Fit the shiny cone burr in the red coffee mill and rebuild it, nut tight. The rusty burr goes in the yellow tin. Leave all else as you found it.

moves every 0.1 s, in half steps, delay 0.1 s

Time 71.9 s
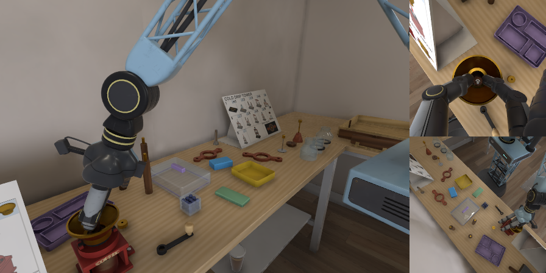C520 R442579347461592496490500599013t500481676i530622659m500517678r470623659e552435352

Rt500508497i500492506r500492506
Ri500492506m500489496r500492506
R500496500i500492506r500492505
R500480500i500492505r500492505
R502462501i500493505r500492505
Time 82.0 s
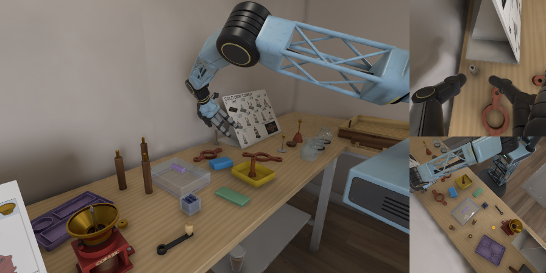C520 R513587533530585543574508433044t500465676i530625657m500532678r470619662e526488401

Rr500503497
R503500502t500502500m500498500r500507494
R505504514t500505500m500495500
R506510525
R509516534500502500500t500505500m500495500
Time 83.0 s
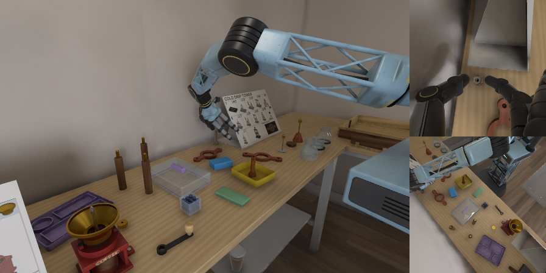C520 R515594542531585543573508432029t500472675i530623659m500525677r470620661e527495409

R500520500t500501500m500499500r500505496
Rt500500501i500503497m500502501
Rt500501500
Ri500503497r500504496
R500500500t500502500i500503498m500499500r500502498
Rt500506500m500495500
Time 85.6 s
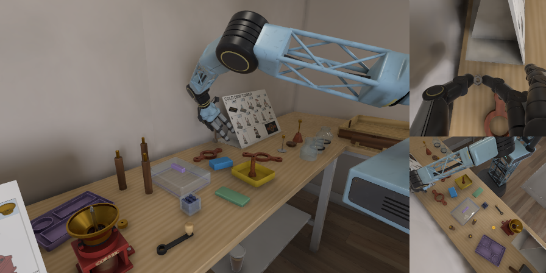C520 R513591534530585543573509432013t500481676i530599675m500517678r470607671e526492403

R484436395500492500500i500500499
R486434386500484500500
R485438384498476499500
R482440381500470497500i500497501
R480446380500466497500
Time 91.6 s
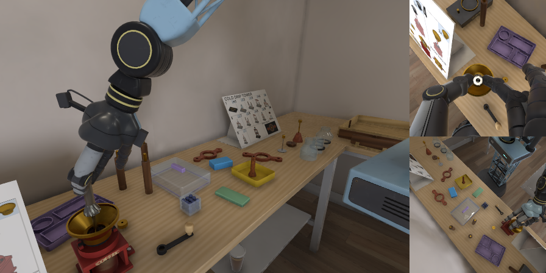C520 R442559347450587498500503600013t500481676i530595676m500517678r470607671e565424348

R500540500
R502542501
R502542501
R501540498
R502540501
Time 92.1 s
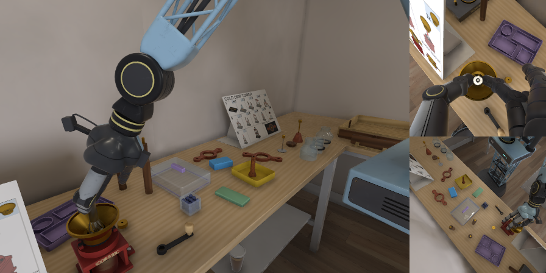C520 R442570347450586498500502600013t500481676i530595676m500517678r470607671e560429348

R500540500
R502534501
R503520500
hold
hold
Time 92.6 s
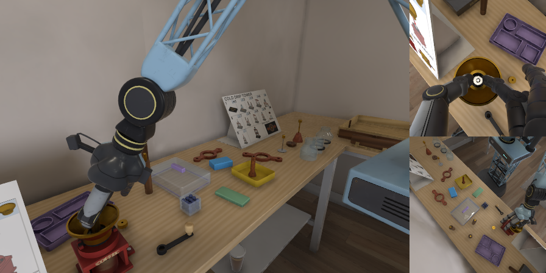C520 R442578347450586498500502600013t500481676i530595676m500517678r470607671e555433348

hold
R500500500
R500504500
R502508501
R502510501
R502508501
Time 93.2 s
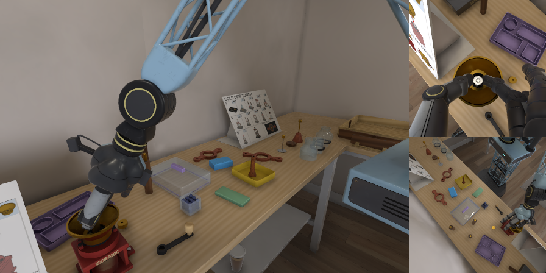C520 R442579347450586498500502600013t500481676i530595676m500517678r470607671e554433348

R500506500
R500498500
hold
hold
hold
hold
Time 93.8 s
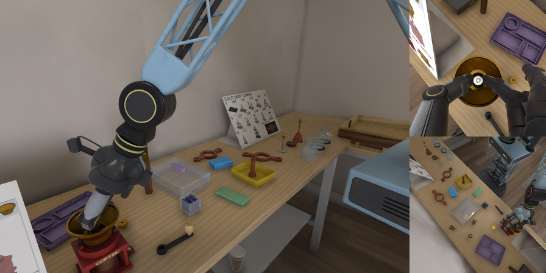C520 R442579347450586498500502600013t500481676i530595676m500517678r470607671e554434348

hold
Rt500504499m500492497
Rt500501500m500498500
R502496501t500499500m500501500
R502494501
R500484500t500499499m500501499
R500472500
R503450500500502500500t500496500m500504500
R509438504497504498500t500492500i500512494m500507500r500507495
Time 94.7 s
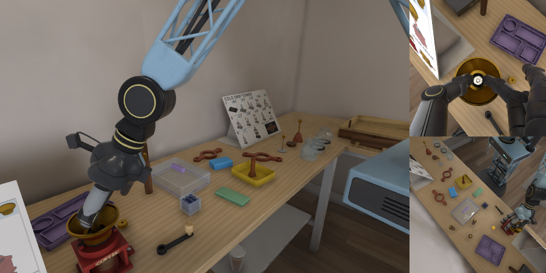C520 R442577347450586498500502600017t500479676i530595676m500519678r470607671e555432348

R542458521493514490500t500489500i500520489m500510500r500510493
R576492542488524483500t500488500i500522486m500511500
R598526549484536475500t500488500i500516489m500512500r500509493
R600542553481544468500t500490500i500512491m500509500r500507494
R595554550482552464500i500508494m500506500
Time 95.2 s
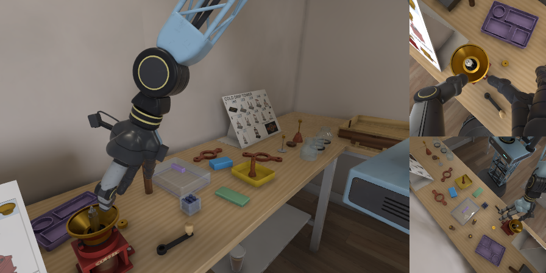C520 R455570353458591499517509598041t500467676i530616664m500532678r470617664e564425349

R593560550485556464500i500505496r500505496
R591564549488556463500r500505496
R589568548492554464500
R580572543496546469500r500504496
R569572535498536476500
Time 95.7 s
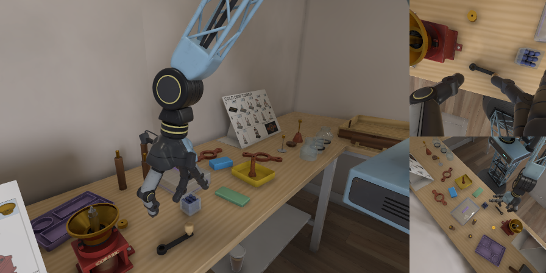C520 R479585366487599499562509578054t500460676i530624657m500537678r470622660e560429346

R546562525500524483500r500502498
R526548515500514490500
R511526506501506496500
hold
R502500501
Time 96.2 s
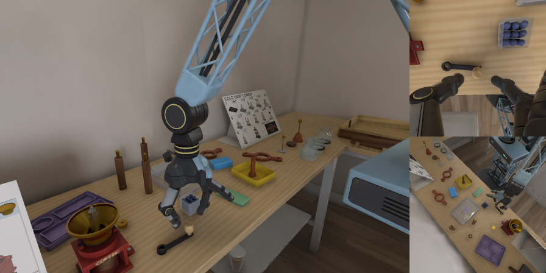C520 R490599371499600500577501563054t500460676i530624657m500537678r470625657e552436345

hold
R500504500t500501500m500498500
R498516499t500505500m500495500
R497532498498502499500
R497542498t500505500m500495500
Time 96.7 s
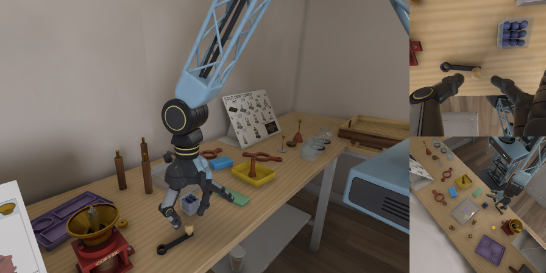C520 R490600371500600500577500563053t500461676i530624657m500537678r470625657e551437344

R497540500500500500500t500505500m500495500
R500526500t500505500m500495500
Rt500505500m500495500
Rt500505500m500495500
Rt500505500m500495500
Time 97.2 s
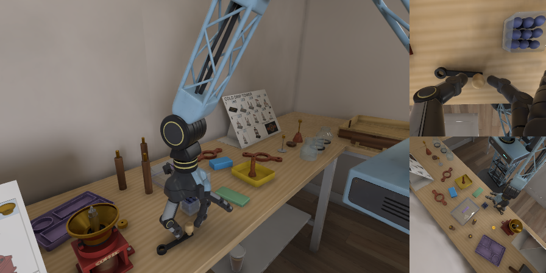C520 R489608371500600500578500563038t500468676i530624657m500529678r470625657e546441345

Rt500505500m500495500
Rt500505500m500495500
Rt500505500m500495500
Rt500504500m500495500
Rt500501500m500499500
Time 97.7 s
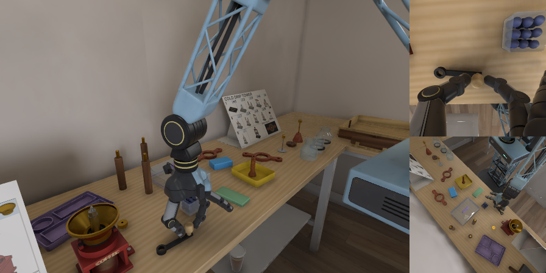C520 R489608371500600500578500563023t500475676i530624657m500522678r470625657e546441346

Rt500503499i500499501m500494498r500498502
Rt500506498i500495504m500489496r500493506
Rt500508497i500491507m500487495
Ri500492507r500492506
Rt500509497i500492506m500487495r500492506
Ri500492506r500492506
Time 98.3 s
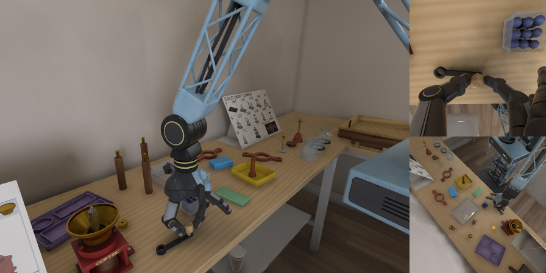C520 R489608371500600500578500563021t500476676i530617663m500520678r470618663e546441345

Ri500492505r500492505
R502498501i500492505r500492505
R502484501i500492505m500487496r500492505
R500466500i500492505r500492505
R498440499r500492505
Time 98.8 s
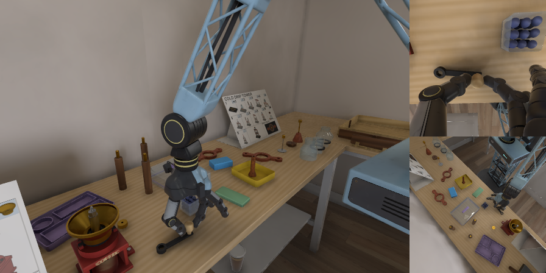C520 R489607371500600500578500563020t500476676i530606671m500520678r470606670e547441345

R495420496
R486396495
R474382491
R460378487
R444384481
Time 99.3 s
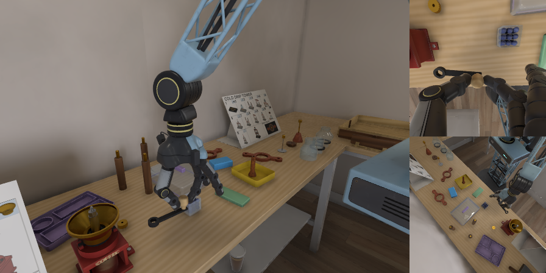C520 R486582370500600500578500563020t500476676i530600675m500520678r470598675e559430342

R428394473500502497500
R415406470
R407426467
R409446468
R427478474
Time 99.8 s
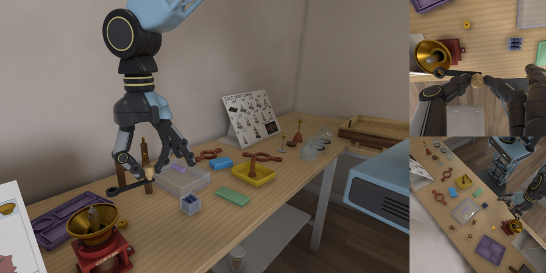C520 R468560364501600500578499562020t500476676i530600675m500520678r470598675e562428338

R449502484
R476510492
R492504497
hold
hold
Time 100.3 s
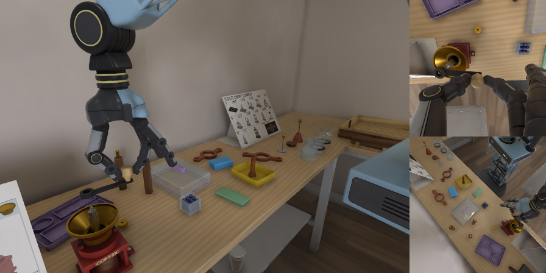C520 R457558360501600500578499562020t500476676i530600675m500520678r470598675e555434337

R505510494499512502500
R511520486500524500500
R514526481501532498500
R512526481503530500500
R510522487502520501500
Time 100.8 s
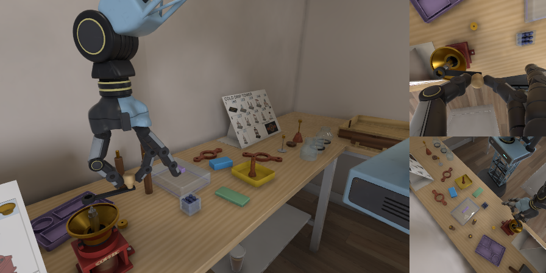C520 R459561357501600500586499551020t500476676i530600675m500520678r470598675e555434334

R505518494500510500500
R500514500
R500514500
R502508501
R502502501
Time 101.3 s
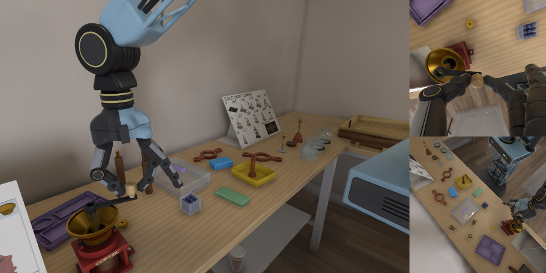C520 R460566356501600500591499542020t500476676i530600675m500520678r470598675e554436332

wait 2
R501500498
R503502500
R503506500
R503506500
R500506500
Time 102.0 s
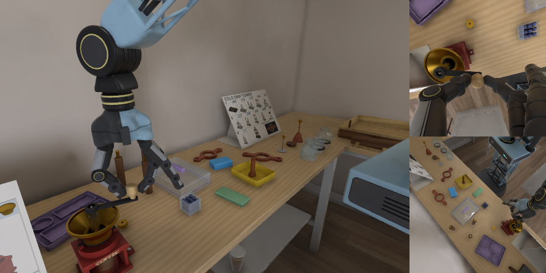C520 R460567356501600500591499542020t500476676i530600675m500520678r470598675e554436332

R500506500
hold
hold
hold
hold
hold
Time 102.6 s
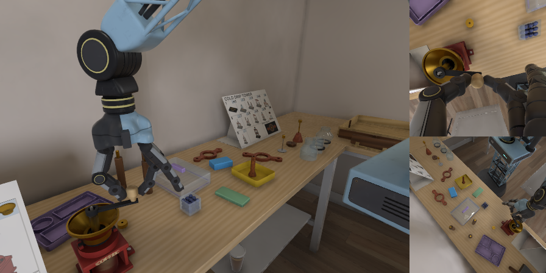C520 R460569355501600500591499542020t500476676i530600675m500520678r470598675e554437332

R500502500
R500506500
R502508501
R502508501
hold
hold
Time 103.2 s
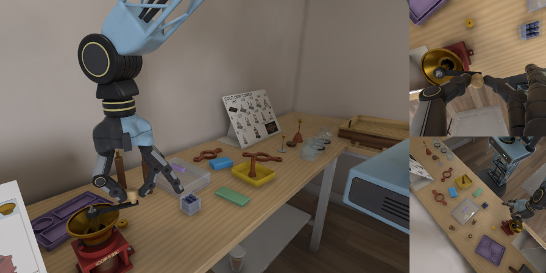C520 R460570356501600500591499542020t500476676i530600675m500520678r470598675e553437332

hold
R500500500501500498500t500506498m500490497
Rt500502499m500497499
Rt500499500m500501500
hold
Rt500499500
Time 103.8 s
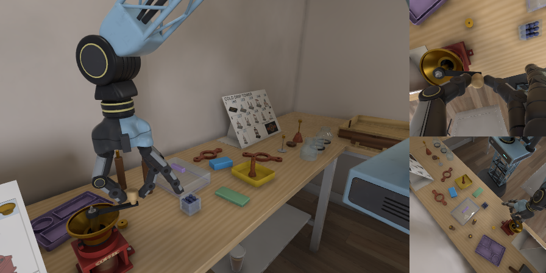C520 R460570356502600501591498542023t500475676i530600675m500522678r470598675e552438331

Rt500499500m500501500
Rt500497500m500503500
Rt500492500i500508495m500508499r500509495
Rt500490500i500514491m500511499r500515491
Rt500488500i500515491m500512500r500519487
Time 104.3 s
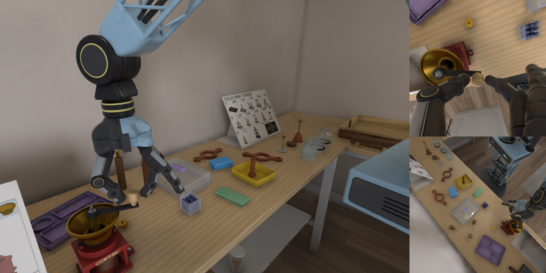C520 R460570356502600501591498542032t500471676i530603673m500526678r470602673e552438331

Rt500491500i500514490m500509500r500517488
Ri500512490r500511491
Ri500509492r500508493
Ri500506495
Rr500503497
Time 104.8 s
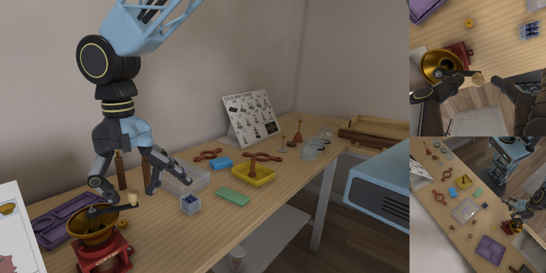C520 R460570356502600501591498542053t500461676i530622659m500537678r470622659e552438331

R502498501
R502494501
R500484500
R500470500500498500500
R500452503499490502500
R500438510499478502500
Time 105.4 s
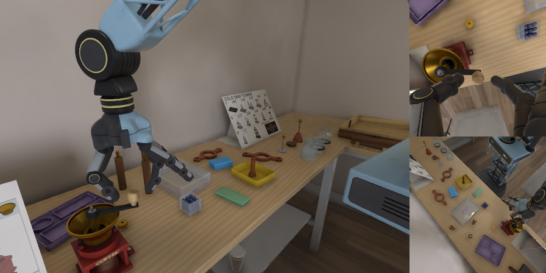C520 R460568356502600501591498542053t500460676i530624657m500537678r470624657e554437332

R500440517499466502500
R498454519499460502500
R500476513500472500500
hold
hold
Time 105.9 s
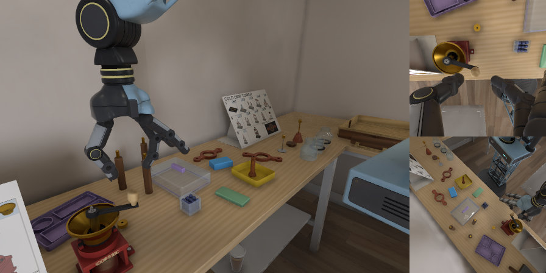C520 R460555359500600500577500564053t500460676i530624657m500537678r470624657e559431337

hold
Rm500501500
Rt500492503i500496504m500508503r500496504
Rt500475505i500485511m500524504r500485511
Rt500458503i500474517m500542502r500474518
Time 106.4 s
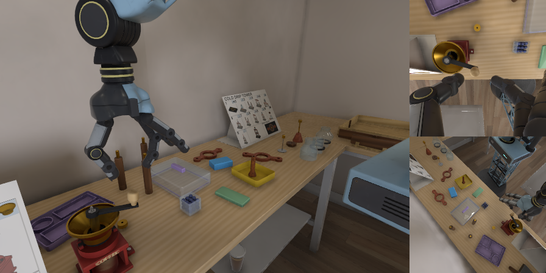C520 R460555359501600501576499565056t500459676i530624658m500539678r470624657e559431337

Rt500455498i500471517m500543498r500471517
Rt500467496i500479511m500528497r500479512
Rm500516497
Rt500491497m500507498
hold
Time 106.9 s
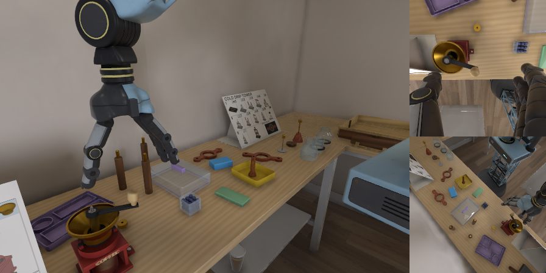C520 R460555359501600501576499564152t500411677i530592677m500587679r470593678e559431337

R499500502500494500500t500500499i500498500m500499499r500497500
R494498508499464502500t500504499i500494500m500495500r500494500
R489498514499430502500t500508500i500491500m500492500r500491500
R484498521499410502500t500510500i500490500m500490500r500490500
R483498520500406500500t500510500i500490500m500490500r500490500
